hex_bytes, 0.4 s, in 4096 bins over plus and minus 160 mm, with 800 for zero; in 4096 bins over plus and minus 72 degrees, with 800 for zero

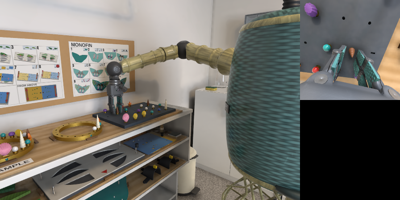R -199 290 1068, 0 100 0, -77 0 -64, 34. Base. Camera 1162, 0 21 98, 100 0 0

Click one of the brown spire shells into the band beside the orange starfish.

7FB802813800800800FFF800800800
